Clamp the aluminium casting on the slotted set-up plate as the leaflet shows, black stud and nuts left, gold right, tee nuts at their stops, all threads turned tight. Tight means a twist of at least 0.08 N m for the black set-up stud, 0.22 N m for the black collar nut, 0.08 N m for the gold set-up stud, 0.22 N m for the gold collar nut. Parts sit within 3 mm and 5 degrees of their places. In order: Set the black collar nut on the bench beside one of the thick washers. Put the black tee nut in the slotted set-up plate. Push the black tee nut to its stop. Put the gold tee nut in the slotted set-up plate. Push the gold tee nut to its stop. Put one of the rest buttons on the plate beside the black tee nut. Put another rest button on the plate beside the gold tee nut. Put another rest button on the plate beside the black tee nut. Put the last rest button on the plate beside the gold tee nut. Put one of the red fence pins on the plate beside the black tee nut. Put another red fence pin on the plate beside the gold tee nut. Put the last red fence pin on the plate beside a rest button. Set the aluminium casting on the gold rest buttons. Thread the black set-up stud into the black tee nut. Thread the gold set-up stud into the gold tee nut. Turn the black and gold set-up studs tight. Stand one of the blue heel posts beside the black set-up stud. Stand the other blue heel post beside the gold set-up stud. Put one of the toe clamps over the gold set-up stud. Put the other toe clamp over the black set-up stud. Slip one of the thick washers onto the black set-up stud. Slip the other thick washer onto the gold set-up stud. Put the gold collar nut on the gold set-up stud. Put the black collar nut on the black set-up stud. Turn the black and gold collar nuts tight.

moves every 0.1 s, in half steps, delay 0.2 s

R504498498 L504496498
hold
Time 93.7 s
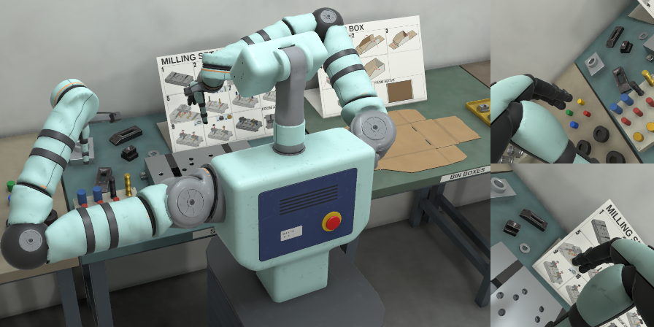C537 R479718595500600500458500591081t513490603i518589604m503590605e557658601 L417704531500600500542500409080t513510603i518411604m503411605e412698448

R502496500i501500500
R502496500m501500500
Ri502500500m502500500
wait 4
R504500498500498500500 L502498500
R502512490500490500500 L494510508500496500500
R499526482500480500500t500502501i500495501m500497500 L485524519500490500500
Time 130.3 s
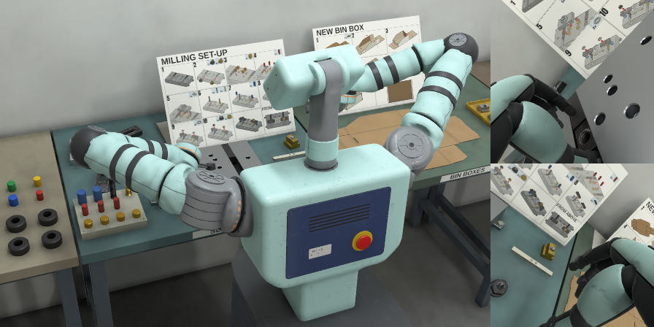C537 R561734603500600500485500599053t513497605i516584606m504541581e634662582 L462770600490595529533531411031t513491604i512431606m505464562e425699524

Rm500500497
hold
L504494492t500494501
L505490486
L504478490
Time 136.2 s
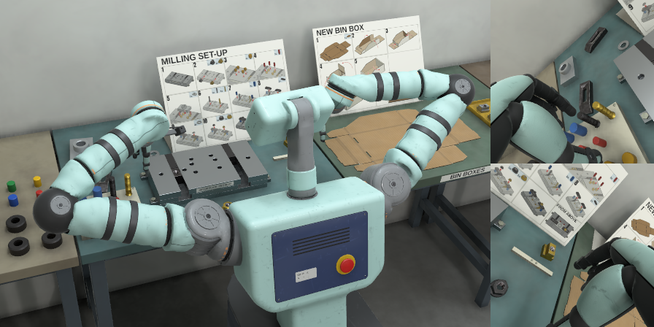C537 R560734603500600500485500599060t512489603i513587604m505537563e640689582 L445733559500600500556500417029t513490605i512431606m505464562e416706479

R487542569500484500500t500516501i500488501
R485546577502482500500i500489500
R485548579502482500500t500503500i500497500
R485550581502480502500t500504500i500495500m500500499
R485550581502480502500t500503500i500500499
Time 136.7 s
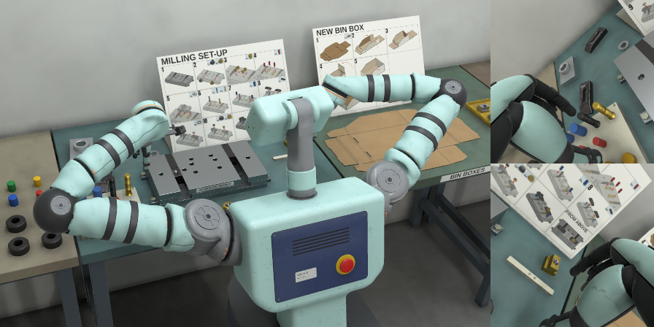C537 R557744620500600500472501596037t513505605i513574606m505537563e638695587 L445733560500600500556500417029t513490605i512431606m505464562e416706479

R485548581502482500500t500502499i500498499
R483548581502482500500i500499500e469520533
R483548579502480502500t500508500i500491500m500500499e467518531
R485544575502482502500t500501500i500499500m500500501e467522531
R490532556502486502500t500499500m500500501
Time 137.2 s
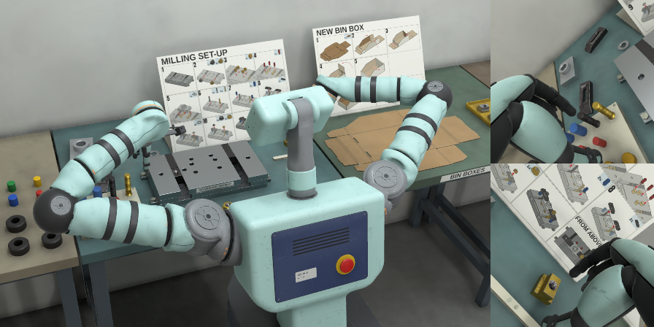C537 R552758643501600499455501589034t513508604i513572605m505537562e633702595 L445733560500600500556500417029t513490605i512431606m505464562e416706479

R493520534502492500500i500503500
R497508516502496500500
R500502504
hold
hold
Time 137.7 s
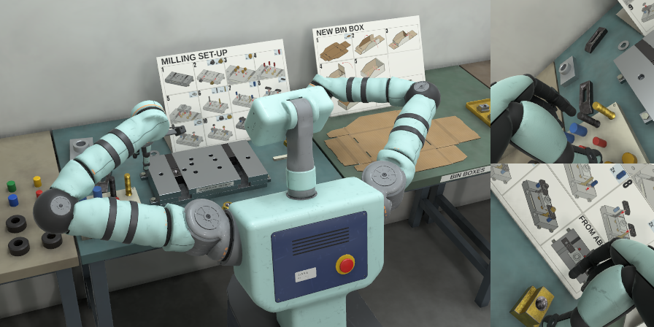C537 R549765654500600500447500585033t512508604i513570605m505537563e627706601 L445733560500600500556500417029t513490605i512431606m505464562e416707479

R500498500
hold
R500498498
R502508496
R502520494500498500500
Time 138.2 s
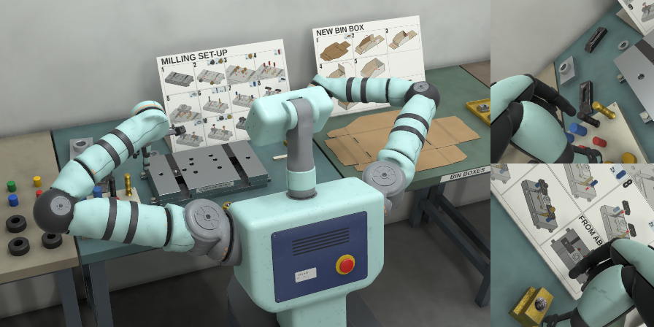C537 R549766654500600500447500585033t512508604i513570605m505537563e627706601 L445733560500600500556500417029t513490605i512431606m505464562e416707479

R500532494
R500540496
R500536496
R502526496500498502500
R502512498
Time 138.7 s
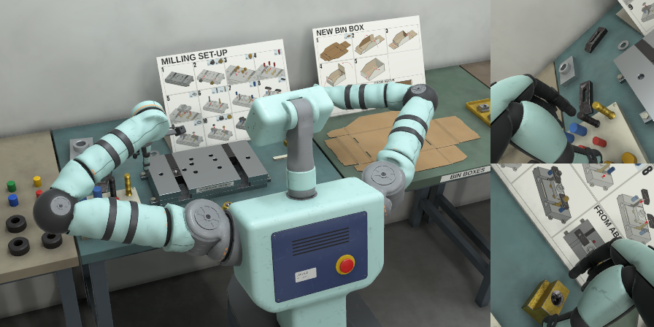C537 R549774653500600500446500584033t512508604i513570605m505537563e627709602 L445733560500600500556500417029t513490605i512431606m505464562e416707479

R502502498500500500500
hold
Rt500504500i500497500
Rt500506500i500495500
Ri500495500
Rt500505500i500495500
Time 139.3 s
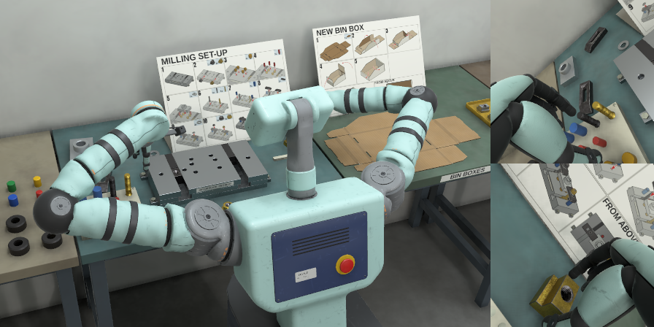C537 R549777653500600500446500584032t512508604i513570605m505537563e627710603 L445733559500600500556500417029t513490605i512431606m505464562e416707479

Rt500504500i500495500
Rt500504500i500495500
Rt500499500i500498500
R500498498t501506499i501494499m500500499
Rt501513497i501487497m500500497
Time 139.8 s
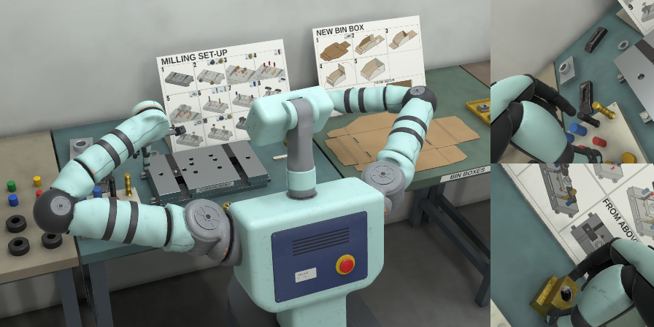C537 R549777653500600500446500584023t513515604i513563605m505537562e627710603 L445733559500600500556500417029t513490605i512431606m505464562e416707479

Rt502519496i502482495
Rm500500497
Rt501519496i502481495m500500497
hold
Rm500500497
hold
R502494498
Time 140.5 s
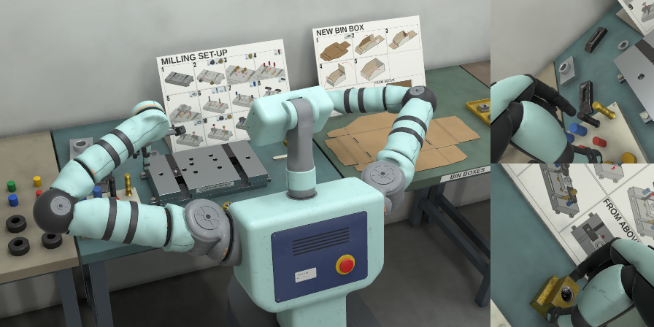C537 R549777653500600500446500584020t513516604i512561605m505537557e626710603 L445733559500600500556500417029t513490605i512431606m505464562e416707479

R502476498m500500498
R500456494
R489438474500502500500
R476426453500504500500m500501498
R465436431500506500500
R457454416500508500500 L500498498
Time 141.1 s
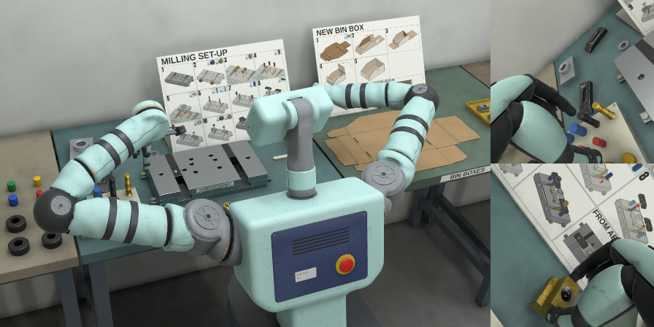C537 R548769651500600500446500584020t513516604i512561605m505537554e627707601 L445733560500600500556500417029t513490605i512431606m505464562e416707479

R452468410500508500500
R450472406498508500500e458466504
R450472404498508500500e448464504
R452472402500508500500e442462502
R452474402500508500500
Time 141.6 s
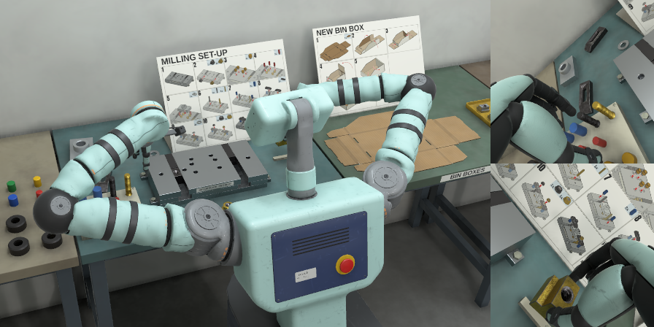C537 R537758629500600500452500588021t513516604i512561605m505538553e621698600 L445733560500600500556500417029t513490605i512431606m505464562e416707479

R450474404498508500500
R450474404498508500500
R452480406500508500500
R457508412500506500500
R463540421498506500500
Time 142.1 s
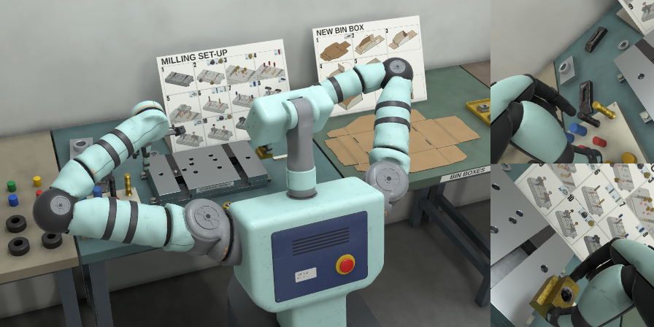C537 R523751603500600500460500592021t513516604i512561605m505538553e603688599 L444734560500600500556500417029t513490605i512431606m505464562e416706479

R476572451
R491588480t500519495
R502574494
R504546498
R504522498
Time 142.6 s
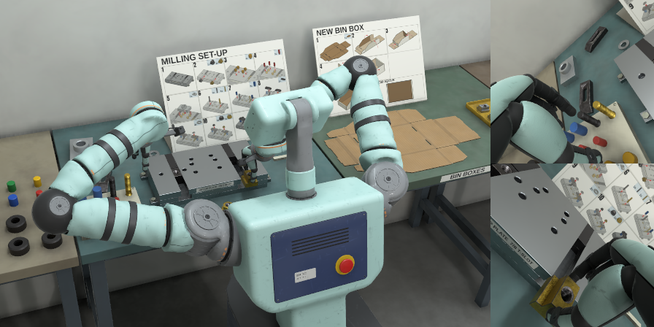C537 R514765586500600500464500593021t513516604i512561605m505538553e581689600 L444734559500600500556500417029t513490605i512431606m505464562e416706480

R502506498
R502500498
hold
hold
hold
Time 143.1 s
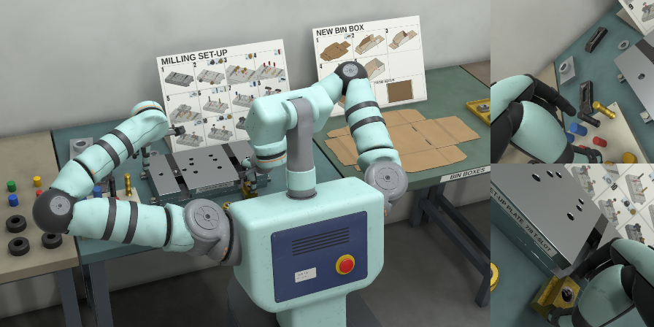C537 R514772586500600500464500593021t512516604i512561605m505538553e577693602 L444733559500600500556500417029t513490605i512431606m505464562e416706479

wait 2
R500494500502502500500
R496494504504502500500
R496494506504502500500
R498494508
R498494508
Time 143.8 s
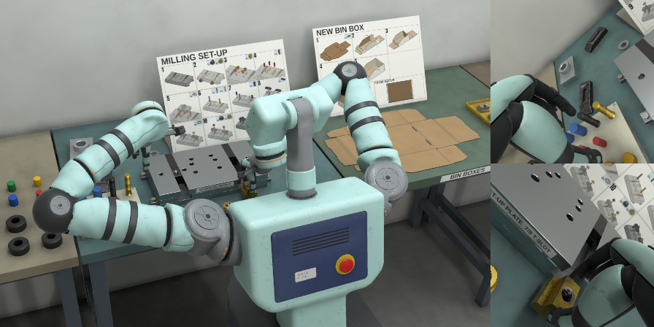C537 R514772587500600501464499593021t512516604i512561605m505538553e576693601 L444733560500600500556500417029t513490605i512431606m505464562e416706479

R498496510
R498496510
R498496510
R498496510
R502496498i503485496
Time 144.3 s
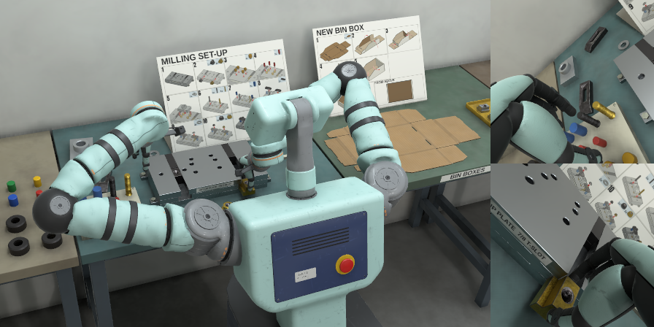C537 R513772589501600502465499594021t511515604i512560605m505538553e577693601 L444733559500600500556500417029t513490605i512431606m505464562e416706479

hold
R502496498t503523495
hold
hold
hold
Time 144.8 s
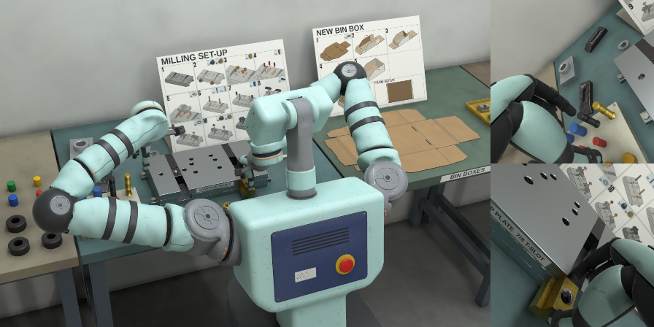C537 R513772590500600502465499594021t510515604i514559605m505538553e577693601 L444734560500600500556500417029t513490605i512431606m505464562e416706479

R504496490t503520495
R507494484
R508494488
hold
Rt504519495
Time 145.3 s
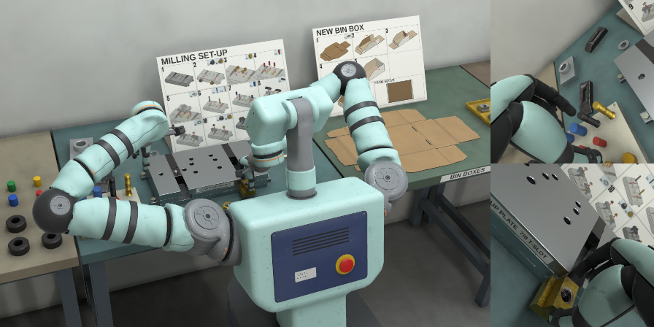C537 R513772588500600502465498594021t511516604i514561605m505538553e576693601 L444734560500600500556500417029t513490605i512431606m505464562e416706479

hold
hold
R502496498
R502496498500502500500
R502498500502506500500
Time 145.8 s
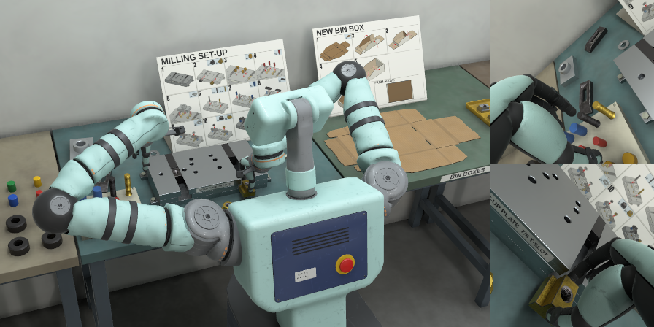C537 R513772588500600502465498594021t513516604i514561605m505538553e576693601 L444734560500600500556500417029t513490605i512431606m505464562e416706479

R502500504504506500500
R500498506
R498496508
R498496508
R498496508
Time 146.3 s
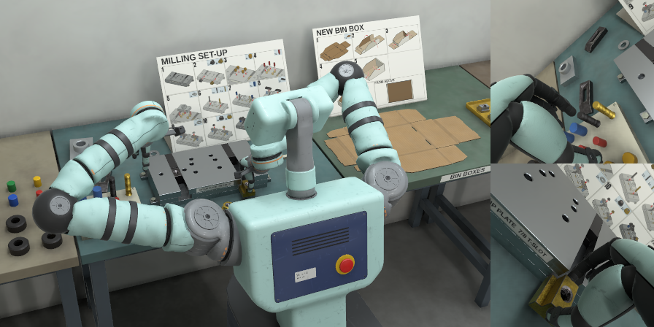C537 R513773589501600503468497595021t513516604i514561605m505538553e575693601 L444734560500600500556500417029t513490605i512431606m505464562e416706479

R498496510
R498496508
hold
hold
hold
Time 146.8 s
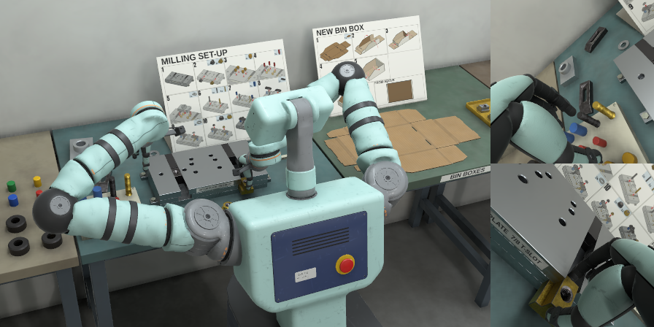C537 R512773591501600503468497595021t513516604i514561605m505538553e576693601 L444733560500600500556500417029t513490605i512431606m505464562e416706479

R498496512
R491496528
R487496539
R486496545
R484496547
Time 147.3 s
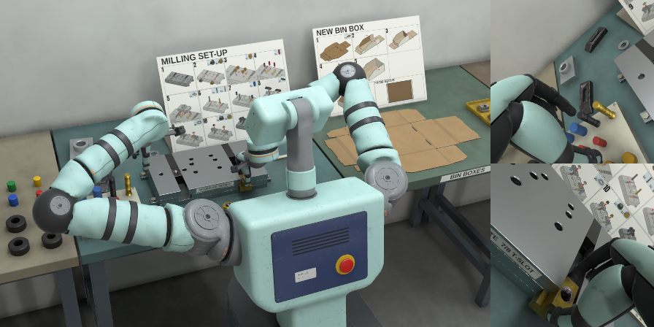C537 R511773596501600503468497595021t513516604i514561605m505538553e576694602 L444733559500600500556500417029t513490605i512431606m505464562e416706479

R484496547
R488496541
R491498530t502515497i501486497
R495498516t500505499i500495499
R500498506t500499500i500501500
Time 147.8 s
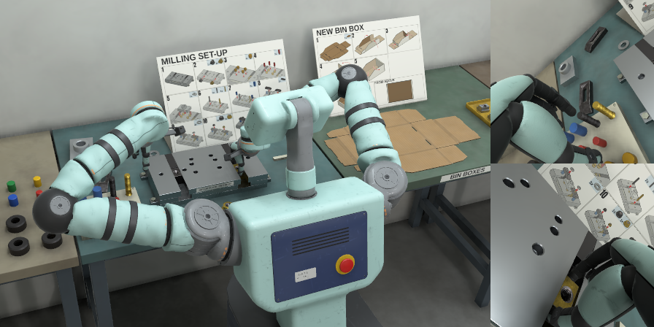C537 R506773608501600503468497595021t513516604i514561605m505538553e578697604 L444734560500600500556500417029t513490605i512431606m505464562e416706479

R502498500t500499500i500501500
Rt500499500i500502500
Rt500498500i500502500
Rt500495500i500505500m500500501
Rm500499505
Rt501497500m500498506
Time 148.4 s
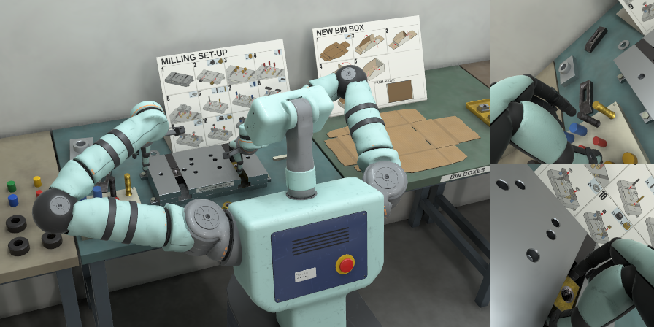C537 R505773609501600503468497595025t512513604i513564605m505538553e578697604 L444734560500600500556500417029t513490605i512431606m505464562e416706479

Rm500499506
R502496498502500500500m500500505
R504494498510498504500
R504492496518498509500
R504488494527496513500t500501500m500500501
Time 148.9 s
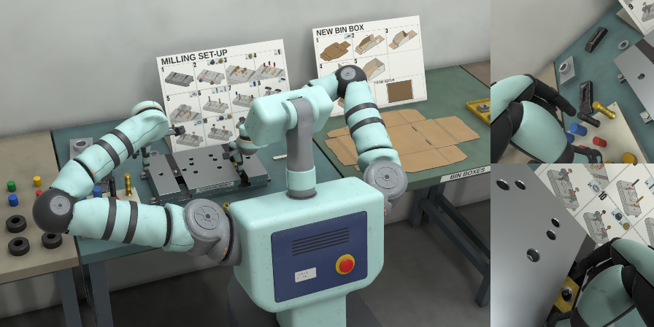C537 R505773609500600505468496595030t513509604i513568605m505536561e578697604 L444734560500600500556500417029t513490605i512431606m505464562e416706479

R504488494531496515500
R502490500524496511500
R498494510516498505500
R497496518
R495496524
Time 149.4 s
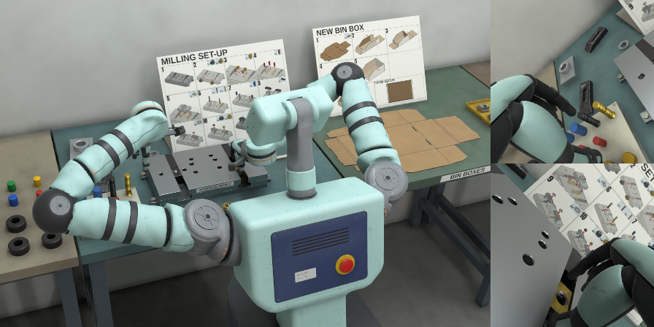C537 R505771610490596527466471590030t513510604i513568605m505536562e575694601 L444733559500600500556500417029t513490605i512431606m505464562e416706479

R495498524
R495498520
R498498512t500501501
hold
hold
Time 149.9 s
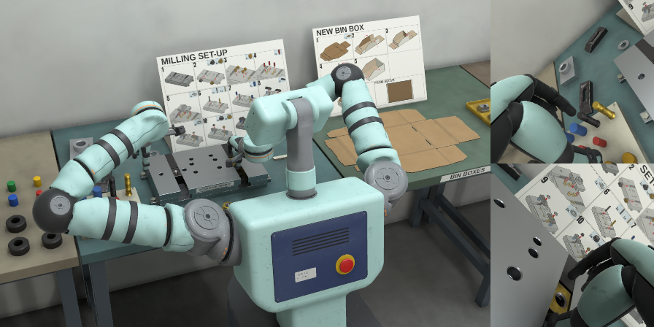C537 R503771616489595528467470589030t513509604i513568605m505536562e575695602 L444733560500600500556500417029t513490605i512431606m505464562e416706479

hold
Rt500503500
Lt500503500i501497500m500500504
Rt499504500 Lt500509500i503490500m499496519
Lt500516500i504485500m499476537
Rt500504499 Lt500517498i505486499m500456537
Rt500504499 Lt500513498i505491499m501455523
